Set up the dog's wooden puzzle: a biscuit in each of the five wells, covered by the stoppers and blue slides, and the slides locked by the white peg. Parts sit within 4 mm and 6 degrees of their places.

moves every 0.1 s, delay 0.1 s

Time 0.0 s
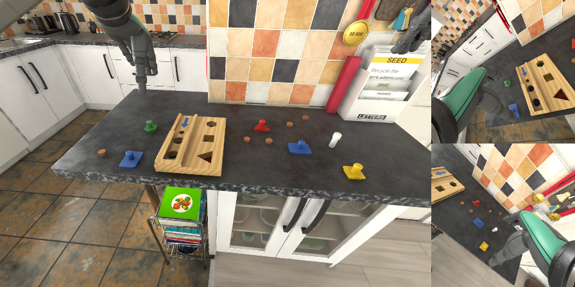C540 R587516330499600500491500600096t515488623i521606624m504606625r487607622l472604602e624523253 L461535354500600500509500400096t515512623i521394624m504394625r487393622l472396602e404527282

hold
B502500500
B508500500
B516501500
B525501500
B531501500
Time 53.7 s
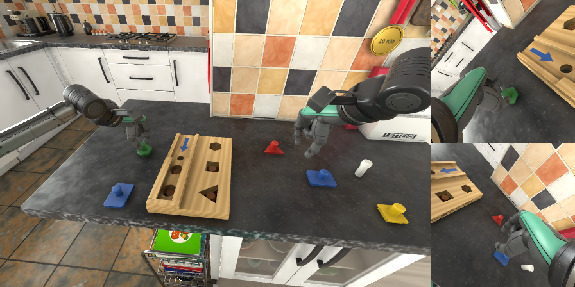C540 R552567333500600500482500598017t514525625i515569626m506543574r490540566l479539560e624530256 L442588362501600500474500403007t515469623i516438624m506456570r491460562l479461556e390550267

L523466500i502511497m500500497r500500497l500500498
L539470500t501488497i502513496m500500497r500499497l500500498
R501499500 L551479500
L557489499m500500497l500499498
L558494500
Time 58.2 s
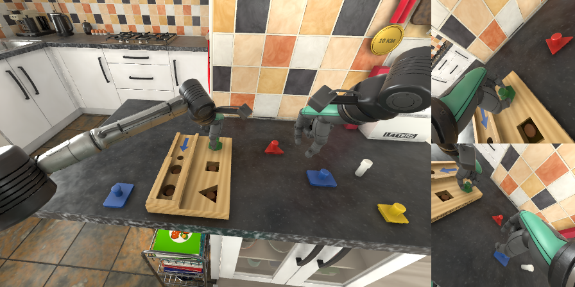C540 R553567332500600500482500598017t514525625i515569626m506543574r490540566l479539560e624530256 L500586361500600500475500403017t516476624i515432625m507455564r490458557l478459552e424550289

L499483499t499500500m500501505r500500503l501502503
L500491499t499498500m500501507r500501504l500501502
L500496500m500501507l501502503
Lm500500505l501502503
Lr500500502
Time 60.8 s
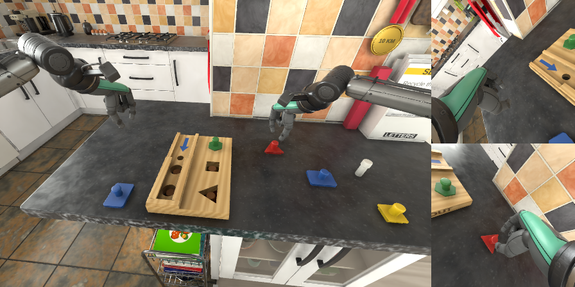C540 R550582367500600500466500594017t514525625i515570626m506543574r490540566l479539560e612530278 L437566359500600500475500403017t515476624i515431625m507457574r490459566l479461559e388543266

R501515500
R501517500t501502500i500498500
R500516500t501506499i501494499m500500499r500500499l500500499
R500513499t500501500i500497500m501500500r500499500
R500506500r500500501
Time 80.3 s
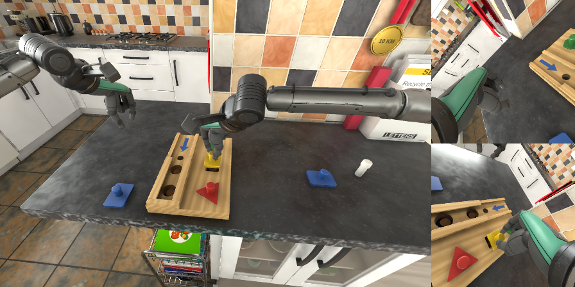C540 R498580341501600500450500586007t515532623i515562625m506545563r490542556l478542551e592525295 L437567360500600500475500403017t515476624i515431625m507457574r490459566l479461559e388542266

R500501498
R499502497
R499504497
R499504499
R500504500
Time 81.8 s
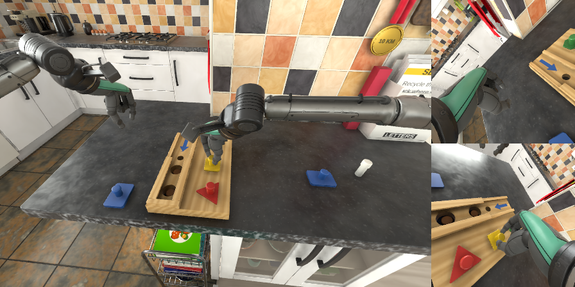C540 R498584340500600500450500586009t514530624i515564625m506545563r490542556l478542551e592527295 L437567360500600500475500403017t515476624i515431625m507457574r490459566l479461559e388542266

R501512500
R501511500
R500510499i500498500e498501501
R500511499
R500512499
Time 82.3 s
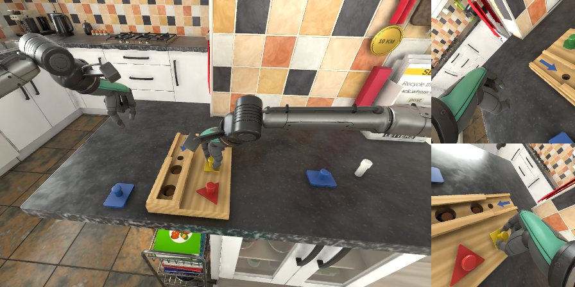C540 R498589340500600501450499586008t514531624i515563625m506545563r490542556l478542551e592529295 L437566360500600500475500403017t515476624i515431625m507457574r490459566l479461559e388542267

Rt500501500i500498499
Rt500498500i500501499
R501507499t500496500i500503499
R501501500t501495500i501504499
R501492500t501494501i500504500
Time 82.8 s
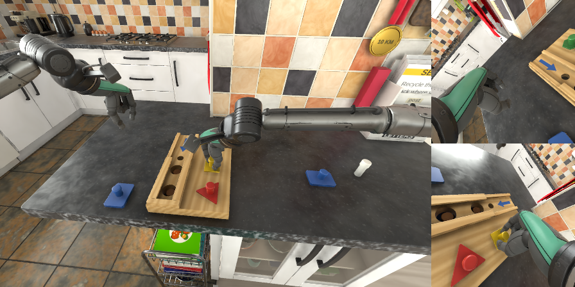C540 R498589340500600501450499586008t514531623i515564624m506545563r490542556l478542551e591529296 L437567360500600500475500403017t515476624i515431625m507457574r490459566l479461559e388543267

R500483500t501493501
R500480499t500497501i499501501m500499503r500499502l500499502
R500484499i500501501m500498507r500499504
R500491499i500501501m500498507r500497505l501498505
Rm500499506r500499506l501499503
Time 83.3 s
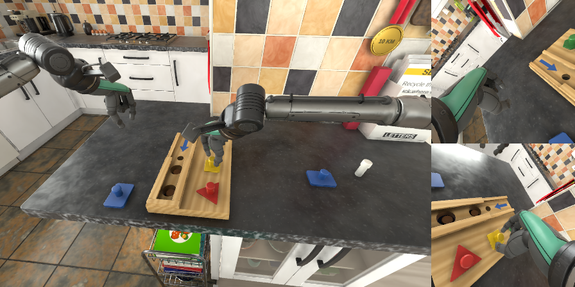C540 R498582340500600500450500586016t515525624i515568625m506544567r490541559l478541553e592526295 L437566360500600500475500403017t515476624i515431625m507457574r490459566l479461559e388542267

Rm500500505
Rm500500502r500501503l500500502
R501498500t500499500i500501500m500500502r500500502
R503493500500501500500m500501502r500500502
R506488500500503500500l500500502
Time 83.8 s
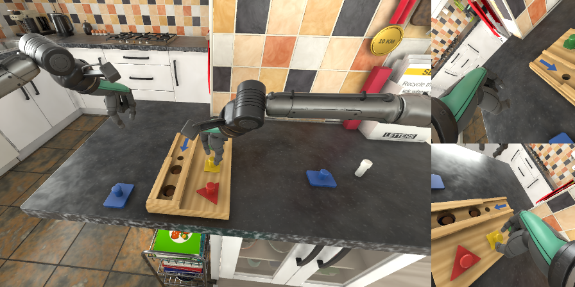C540 R498582340500600500450500586016t515525624i515569625m507543573r490540564l478540557e592526295 L437567360500600500475500403017t515476624i515431625m507457574r490459566l479461559e388542266

R514487499500509500500r500500501e508492494
R523490499500514500500e512492491
R530494499500517500500l501499501e514494489
R532497499500519500500
R533499498500520500500
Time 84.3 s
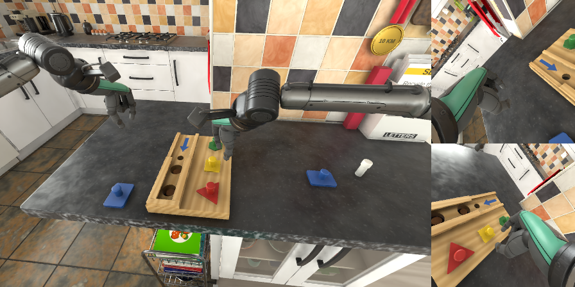C540 R508576339500600500468500595018t515524624i515570625m507544574r490540566l478539559e599523290 L437566359500600500475500403017t515476624i515431625m507457574r490459566l479461559e388542266

R532501498500520500500
R532501499500519500500
R532502499499519500500
R533502499499519499500
R532502499500519499500
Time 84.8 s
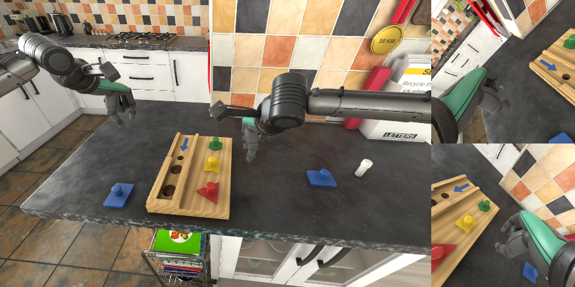C540 R525577339499600500503500600018t515524624i515570625m507544574r490540566l479539559e606524284 L437566359500600500475500403017t515476624i515431625m507457574r490459566l479461559e388542266

R532502499500519500500e510498489
R532502498500520500500e509500490
R532501498500520500500e509500490
R532503498500519499500
R532501500500519499500
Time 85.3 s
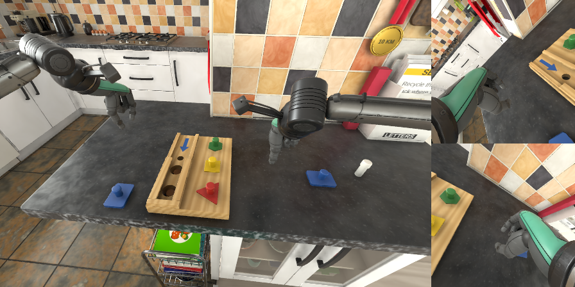C540 R541578338499600500536500593018t515524624i515570625m507544574r490540566l479539559e611525279 L437567360500600500475500403017t515476624i515431625m507457574r490459566l479461559e388542267

R533502499500519500500
R532501499500520500500
R532501499500520500500
R532502499499519500500
R532502499499519500500
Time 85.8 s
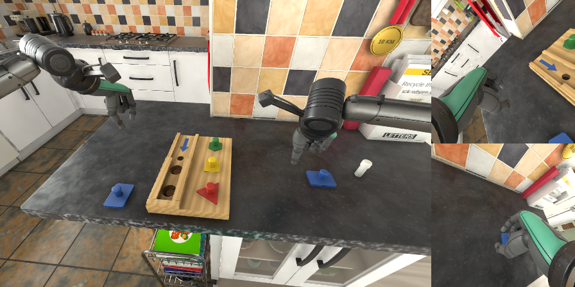C540 R556579338499600500563500578018t515524624i515570625m507544574r490540566l479539559e614527275 L437567360500600500475500403017t515476624i515431625m507457574r490459566l479461559e388543267

R533502499500519499500
R532503498500519499500
R530504498500518500500e504499493
R526504499500516500500
R518505499500511500500
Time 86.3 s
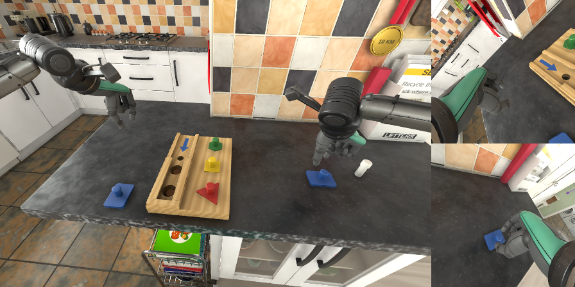C540 R574581337499600500586501550018t515524624i515570625m507544574r490540566l479539559e618528269 L437567360500600500475500403017t515476624i515431625m507457574r490459566l479461559e388543267

R510507499500506499500
R504506500500503499500
hold
R500501500
hold
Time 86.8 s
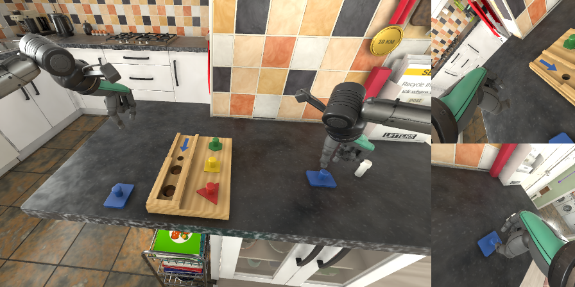C540 R578583337500600500591500542018t515524624i515570625m507544574r490540566l479539559e618529269 L437567360500600500475500403017t515476624i515431625m507457574r490459566l479461559e388543266

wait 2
R499504499
R498509497
R498515497
R499517498500500501500t500502500i499498500
R500516499i500499500
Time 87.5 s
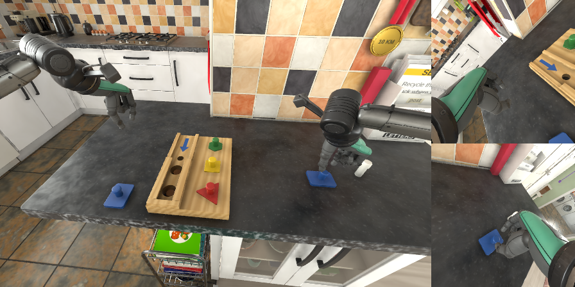C540 R577588336500600500591500542018t515524624i515570625m507544574r490540566l479539559e618530270 L437567360500600500475500403017t515476624i515431625m507457574r490459566l479461559e388543267

R500513499t501507499i501494499m500500498r500500498l500500499
Rt500499500i500499500m499500500r501500500l500500501
R500502500t500504499i500495499m500500499r500500499l500500499
Rt499498501i499501501m500500501r500500501l500500501
Rt500502501i500497501
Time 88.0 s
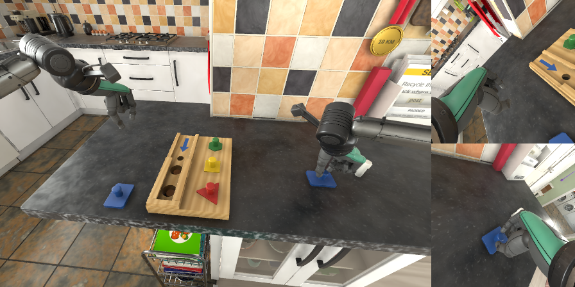C540 R577592336499600500591501542012t515528624i515566625m506544573r490540565l479539559e618531270 L437567360500600500475500403017t515476624i515431625m507457574r490459566l479461559e388543267

Rt500502501i500497501
Rt500505500i500494500
Rt500505500i500493500
Rt500501499i500497499
Rt500507498i501493497m500500499r500500499l500500499
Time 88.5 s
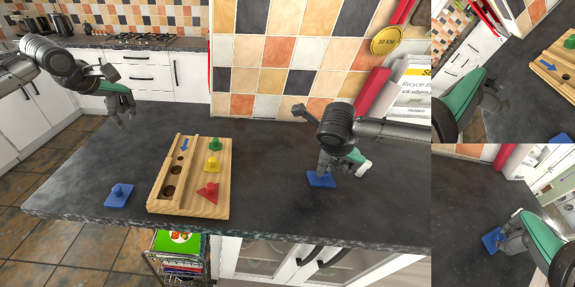C540 R577592336499600500591501542009t515530625i515562626m506544574r490540566l479539560e618531270 L437567360500600500475500403017t515476624i515431625m507457574r490459566l479461559e388543267

Rt501513496i502488495m500500497r500500497l501500497
Rt502516495i503486495
R499495500i502487496m500500497r500500497l501501497
R499487500500499500500m500500497r500500497l501500497
R492478504500496500500t502514496m500500497
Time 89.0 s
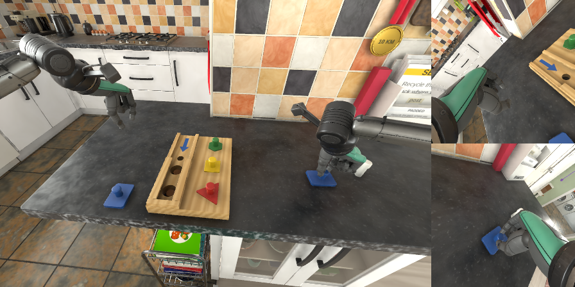C540 R577590336499600500590501543007t515531624i516562625m507544570r490540562l479540556e618531269 L437567360500600500475500403017t515476624i515431625m507457574r490459566l479461559e388543266

R481472510500491500500m500500497r500500497l500500498
R469472516500486500500
R461479520500483499500m500500497r500501497l500500498e483486523
R456486523500481499500
R455490523500480500500m500500497l500501498
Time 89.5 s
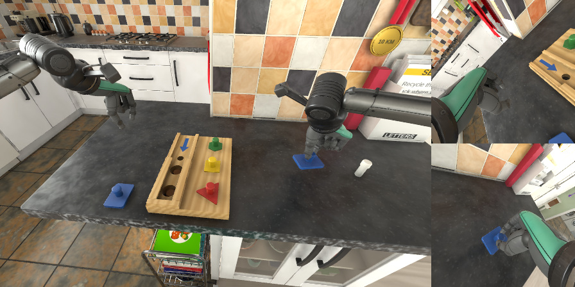C540 R562579344500600500578500563007t515531624i515562625m507544566r491540558l479539553e611525278 L437567360500600500475500403017t515476624i515431625m507457574r490459566l479461559e388543267

R456493523500480501500m500500497r499501498
R456494523501480501500
R456494523501480500500
R456493523501480500500m500501499r500502499l500501499e476494519
R456493523501480500500e475494518
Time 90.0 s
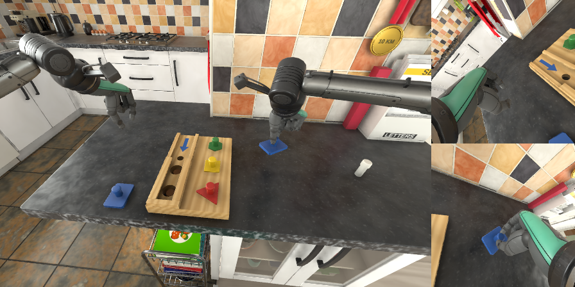C540 R539576356500600499551500586007t515531624i515562625m507544563r490542556l478541552e599523290 L437567360500600500475500403017t515476624i515431625m507457574r490459566l479461559e388543267

R456494522501479501500e474495517
R456494522500479501500
R456493523500480501500
R456494523501480500500
R455494523501480500500
